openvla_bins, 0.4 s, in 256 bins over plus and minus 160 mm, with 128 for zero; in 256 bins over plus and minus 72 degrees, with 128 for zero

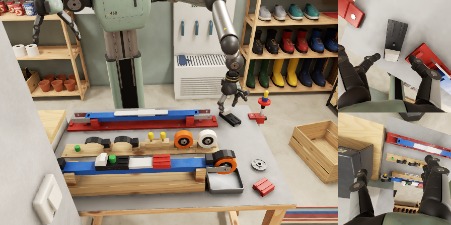R -411 -278 930, 2 81 59, 94 -21 26, 126, tips 0 -75 145, 23 74 147, 0 74 147, -23 74 147. L 282 -27 1218, 2 81 59, -79 37 -49, 65, tips 0 42 145, 23 -103 129, 0 -41 147, -23 -103 129. Base. Camera 768, -2 -81 -59

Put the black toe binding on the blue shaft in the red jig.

128 128 128 128 128 128 255 128 128 128 128 128 128 128 128 128 128 128 128 132 153 147 128 128 128 92 128 121 128 128 128 128 128 135 128 128 128 128 128 128 128
